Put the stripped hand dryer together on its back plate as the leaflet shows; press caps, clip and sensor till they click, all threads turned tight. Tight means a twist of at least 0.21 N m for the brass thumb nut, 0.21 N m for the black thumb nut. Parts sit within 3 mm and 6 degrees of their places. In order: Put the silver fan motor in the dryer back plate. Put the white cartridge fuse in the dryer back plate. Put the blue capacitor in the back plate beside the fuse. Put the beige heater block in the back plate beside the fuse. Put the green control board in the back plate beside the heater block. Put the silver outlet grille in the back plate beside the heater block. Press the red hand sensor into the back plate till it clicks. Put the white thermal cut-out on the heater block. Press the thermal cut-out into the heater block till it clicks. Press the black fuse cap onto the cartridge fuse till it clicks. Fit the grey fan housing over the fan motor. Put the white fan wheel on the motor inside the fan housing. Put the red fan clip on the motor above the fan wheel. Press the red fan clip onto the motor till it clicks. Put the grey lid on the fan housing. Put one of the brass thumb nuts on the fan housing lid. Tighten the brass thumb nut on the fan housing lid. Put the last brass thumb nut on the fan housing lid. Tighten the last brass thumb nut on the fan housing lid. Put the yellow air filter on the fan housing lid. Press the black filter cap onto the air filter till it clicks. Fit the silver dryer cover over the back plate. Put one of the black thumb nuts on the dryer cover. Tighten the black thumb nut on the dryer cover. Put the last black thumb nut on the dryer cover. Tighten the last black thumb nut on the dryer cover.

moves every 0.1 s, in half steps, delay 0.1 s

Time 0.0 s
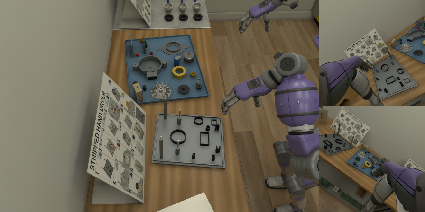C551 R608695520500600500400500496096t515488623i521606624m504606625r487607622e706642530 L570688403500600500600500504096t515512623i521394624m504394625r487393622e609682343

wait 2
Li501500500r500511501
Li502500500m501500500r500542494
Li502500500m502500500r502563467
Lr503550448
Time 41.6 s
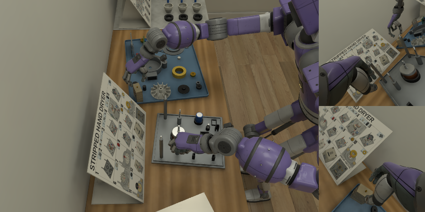C551 R474726469500600500406500465041t515519624i524575625m507575625r490540566e563687511 L518722379476597509591526467012t515467625i523440626m506439625r490460566e615679327

R499542498
R500540500
R502538499
R500530500
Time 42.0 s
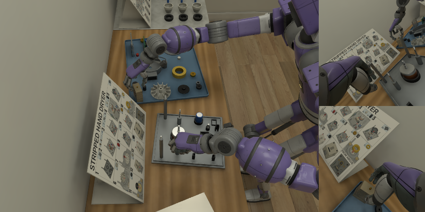C551 R474734469500600500406500465041t515519624i524575625m507575625r490540566e563690510 L518723379476597509591526467012t515467625i523440626m506439625r490460566e615679327

R500518500
R500508500
hold
Rt500502500i500498500m500497500
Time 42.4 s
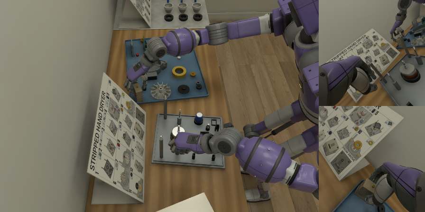C551 R474737469500600500406500465041t515519624i524575625m507575625r490540566e564692509 L518722379476597509591526467012t515467625i523440626m506439625r490460566e615679327

Rt500508500i500492500m500491500
Rt500511500i500489500m500488500
Rt500502500i500498500m500499499
Rt501505499i499500500m499499499r500500499
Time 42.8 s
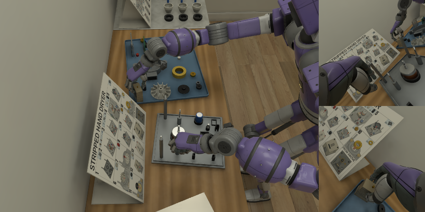C551 R474737469500600500406500465027t515525624i524567625m507567626r490540566e564692509 L518722379476597509591526467012t515467625i523440626m506439625r490460566e615679327

Rt502514496i499497498m499495497r500500497
Rt502521494i499491498m499490497
Rt501518495r500500497
Rt501519494i499489497m500489496r500500497
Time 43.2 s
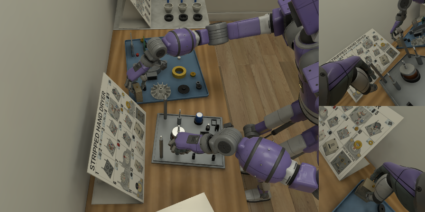C551 R474737469500600500406500465025t516528623i524568625m506568625r490540563e564692509 L518723379476597509591526467012t515467625i523440626m506439625r490460566e615679327

Ri499488497m500488496
Rr500500497
R500494500t501520494i499489497
R500470500r500501497e493480507
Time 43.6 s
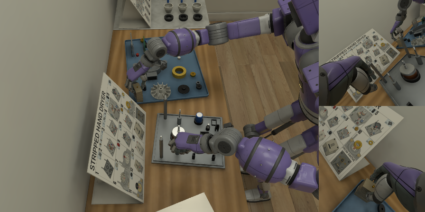C551 R474737469500600500406500465025t515527624i524567625m506567625r490540559e564692509 L518723379476597509591526467012t515467625i523440626m506439625r490460566e615679327

R500438500
R500400500
R503378498i498490498r500501499
R520364487500502500500
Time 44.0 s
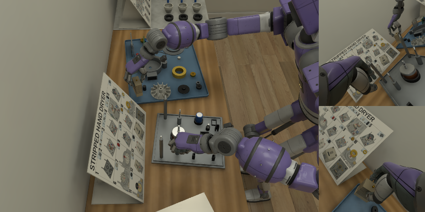C551 R474723469499600500406499465025t515527624i524567625m506567625r490541557e563687511 L518723379476597509591526467012t515467625i523440626m506439625r490460566e615679327

R545370474497504499500
R578398458497508502500i499490497r499501499
R601424446497512502500e507494533
R617452435497514502500e508504528
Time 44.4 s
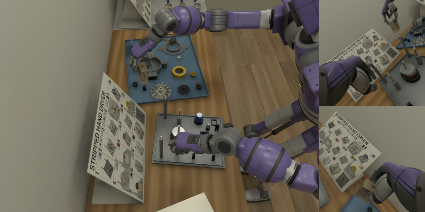C551 R485699463498600499405497468025t515527624i524567625m506567625r490542556e562679515 L518723379476597509591526467012t515467625i523440626m506439625r490460566e615679327

R626470430497514502500
R627490427495514503500
R625500421495516503500
R622516416496518505500
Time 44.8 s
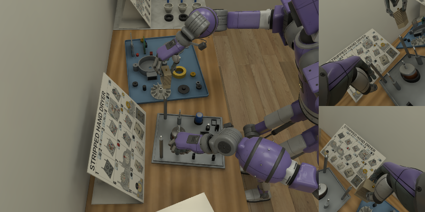C551 R510693449494600496403493479025t515527624i524567625m506567625r489543556e563681519 L518723379476597509591526467012t515467625i523440626m506439625r490460566e615679327

R615530413496518505500e491510444
R608550408496518505500e487486446
R594566410496518505500e486466440
R581582411496518505500e487466428
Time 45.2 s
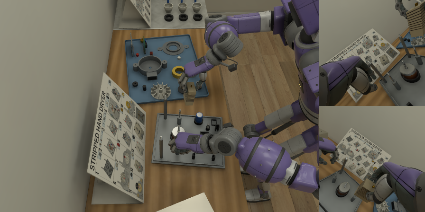C551 R530699433489599494401489490025t515527624i524567625m506567625r489543556e561683509 L518722379476597509591526467012t515467625i523440626m506439625r490460566e615679327

R572592412496516505500e496496412
R563592420496516505500e508528408
R557592429496514505500e517548411
R534580457e516546447
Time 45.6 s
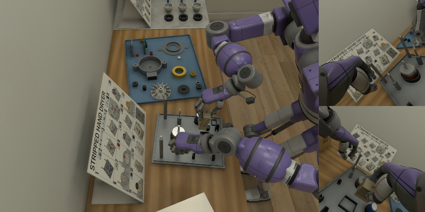C551 R546719414483598493401484504025t515527624i524567625m506567625r489543556e561681492 L518722379476597509591526467012t515467625i523440626m506439625r490460566e615679328

R514564484e513536483
R502536499e506518501
hold
R500502500
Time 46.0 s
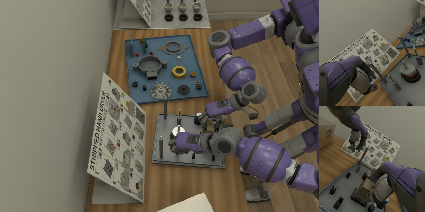C551 R549730410482598493402483506025t515527624i524567625m506567625r489543556e563689485 L518722379476597509591526467012t515467625i523440626m506439625r490460566e615679328

hold
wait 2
R500502500497504499500
R499508498496508498500
R499510498
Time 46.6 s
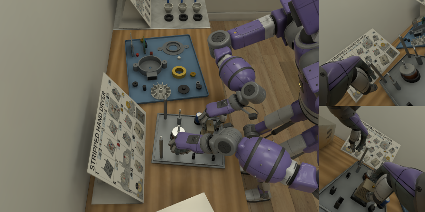C551 R549730410483598493402483507025t515527624i524567625m506567625r489543556e563689485 L518723379476597509591526467012t515467625i523440626m506439625r490460566e615679328

R500510500
R501506502
R502504503
R502500503502500499500
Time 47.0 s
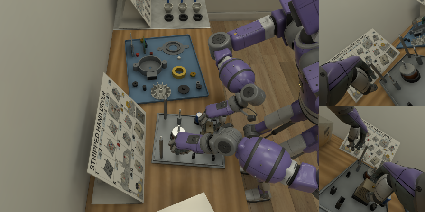C551 R549732410483598492402484510025t515527624i524567625m506567625r489543556e564691485 L518723379476597509591526467012t515467625i523440626m506439625r490460566e615679328

R501500502502500496500
R494502499505500490500
R490504495508500483500
R487504494508500479500
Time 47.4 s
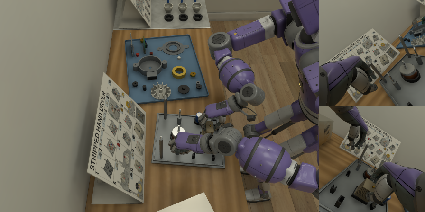C551 R549733410486599494401487509025t515527624i524567625m506567625r489543556e564691485 L518722379476597509591526467012t515467625i523440626m506439625r490460566e615679328

R486504492508500479500
R490504495
R493502497502500496500
R497502499
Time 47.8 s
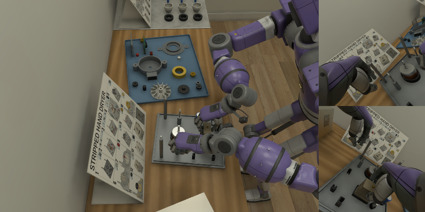C551 R547734409499600499400499509025t515527624i524567625m506567625r489543556e564690483 L518723379476597509591526467012t515467625i523440626m506439625r490460566e615679328

R499500498
hold
hold
hold
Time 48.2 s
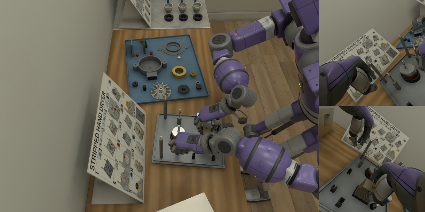C551 R547734409499600499400500509025t515527624i524567625m506567625r489543556e564690482 L518723379476597509591526467012t515467625i523440626m506439625r490460566e615679328

R500506500
R500510500
R500512500
R500508500
hold
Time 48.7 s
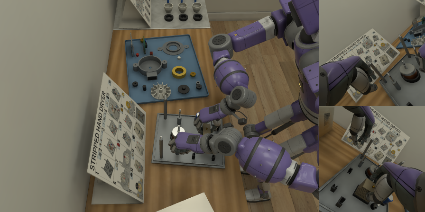C551 R547735409499600499400499509025t515527624i524567625m506567625r489543556e564691482 L518723379476597509591526467012t515467625i523440626m506439625r490460566e615679328

hold
Rt501516496i499493498m500492497
Rt500505499i500498499m500497499
Rt500499500i500501500m500501500
Rt500499500i500501500m500501500
Rt500498500i500502500m500502500
Rt500498500i500502500m500502500
Rt500495500i500505500m500505500r500499502
Rr500499505
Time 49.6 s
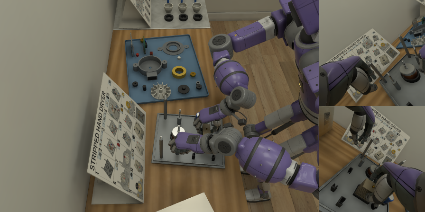C551 R547736409499600499400499509030t515524624i524569625m507569625r489543556e564691483 L518723379476597509591526467012t515467625i523440626m506439625r490460566e615679328

Rr501499505
Rr501499506
R500496500i500501500m500501500r500499505
R500476500r500499504e491472501
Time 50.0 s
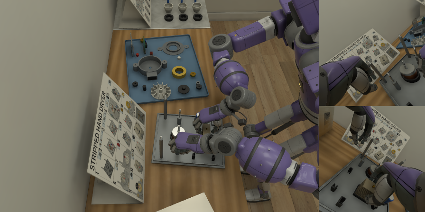C551 R547736409499600499400499509039t514520624i524574625m507574625r490541561e564691483 L518722379476597509591526467012t515467625i523440626m506439625r490460566e615679328

R499452506e483442504 L499498503
R496442531r500500501e477422527 L502486518503500508500
R493450564500502500500r500500501e478430559 L503472538506500520500
R490468601500504500500i500499500m500499500e483454593 L505462563510500531500
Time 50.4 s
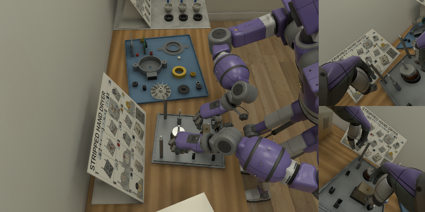C551 R546728411499600499400499509040t514520624i524574625m507574625r490540565e562682485 L518721380474596510590528467012t515467625i523440626m506439625r490460566e615679327

R488486626502506499500i500501500m499500500e493480620 L505458579515500538500
R487500636501506497500t501504500i500498500m500498500r500500499e507498631 L506470577513500535500
R485500640501506497500t501501500m500499500r501500500e520496639 L505482563511500529500
R485502640502504499500t501504500m500498500r500500499e532496641 L504494536506500517500
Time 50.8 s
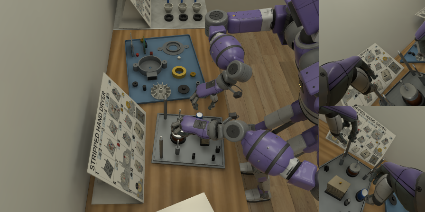C551 R544724434499600499401499512039t515521624i524574625m506574625r490540566e560676507 L518714395453587517581550470012t515467625i523440626m506439625r490460566e616683328

R487502636502504499500t500499500m500499500r500500501e545494635 L500498512
R488502638502506499500e559490633 L500500500501500502500
R489500640502506499500t500499500e572488629
R490500637500506500500e584488617
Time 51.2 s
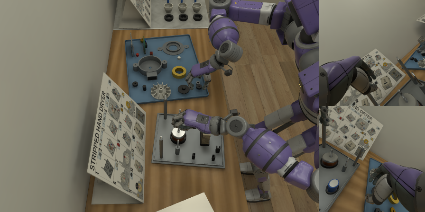C551 R541724463499600499401500516036t515522624i524572625m506572625r490540566e569675535 L518713399446582519577557472012t515467625i523440626m506439625r490460566e615687329

R492500637500506500500i500499500e597490612
R496502635t500504500m500498500r500500499e606488601
R499502636502504499500t500501500m500499500e613488589
R500502642502506499500t500504500i500498500m500498500e621488579
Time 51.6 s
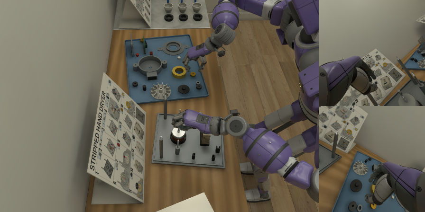C551 R539725490499600499402500519034t515522624i524572625m506572625r490540566e588672558 L518713399446582520577557472012t515467625i523440626m506439625r490460566e616687329

R502500638500506500500t500499500i500499500m500500501e620488562
R506500636500506500500t500503500i500499500m500498500e619488550
R508500639500506500500t500499500m500499500e616488538
R511502637500506500500m500500499r500500501
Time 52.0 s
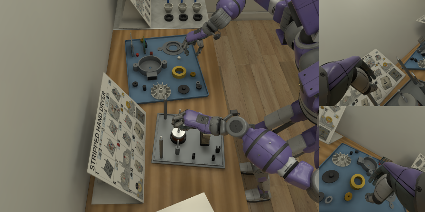C551 R540725519500600500403500523031t515524624i524570625m506570626r490540566e613670572 L518713399446582520577557472012t515467625i523440626m506439625r490460566e615687329

R513502636
R516502637502504499500
R517502636503506501500i500501500
R520502639501506502500t500504500i500499500m500498500r500500499
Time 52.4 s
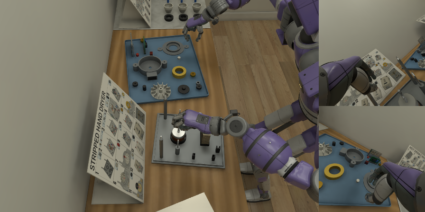C551 R542725544500600499403500525031t515524624i524570625m506570625r490540566e633668576 L518713399446582520577557472012t515467625i523440626m506439625r490460566e616687329

R521502638500506500500t500501500m500499500
R521500638500506500500t500505499i500497500m500498500e539498499
R520502632t500499500i500499500m500500501e525502498
R521502634500504500500t500502500m500499500e515500498
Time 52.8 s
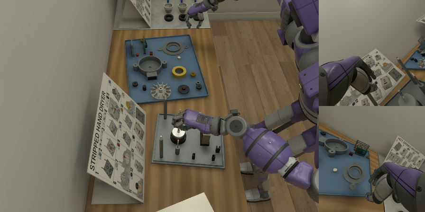C551 R546725575500600500404500530028t515526624i524569625m506569625r490540566e644666576 L518713399446582519577557472012t515467625i523440626m506439625r490460566e616687329

R519502623502506499500t500498500m500500501r500500501e503502501
R517502601t500499500
R510500576503502501500
R506500539
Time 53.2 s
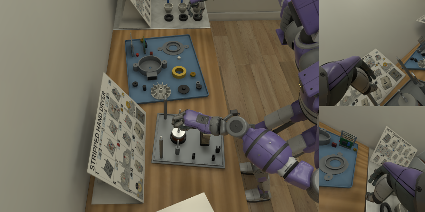C551 R550726600500600500406501533028t515526624i524569625m506569626r490540566e645667576 L518713399446582519577557472012t515467625i523440626m506439625r490460566e615687329

R502500515m500500499
hold
R500500500500502500500
hold
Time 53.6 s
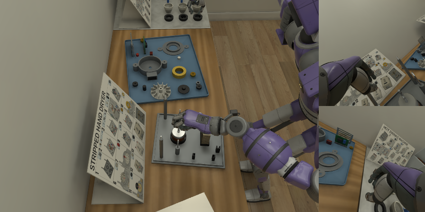C551 R551726605500600500406500533028t515526624i524569625m506568625r490540566e644667576 L518713399446582519577557472012t515467625i523440626m506439625r490460566e615687329

hold
B500500501
B501498508
B503495522
B505491539
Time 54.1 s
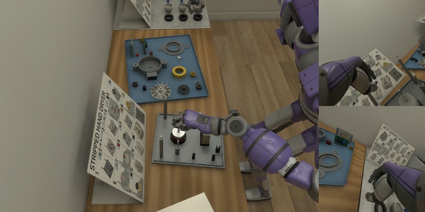C551 R550726605500600500406500533028t515526624i524569625m506568625r490540566e643667576 L518713398446582519577557473012t515467625i523440626m506439625r490460566e616687329

B508488553
B510485564
B511483571
B512483576
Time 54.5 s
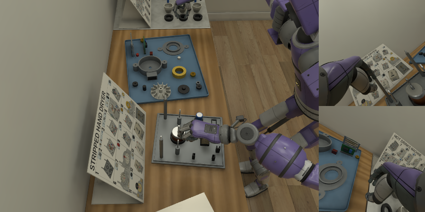C551 R527726594500600500402500520028t515526624i524569625m506568625r490540566e623667578 L524713385444582512580557483012t515467625i523440626m506439625r490460566e630687329

B512483574
B511485568
B509487559
B507489547
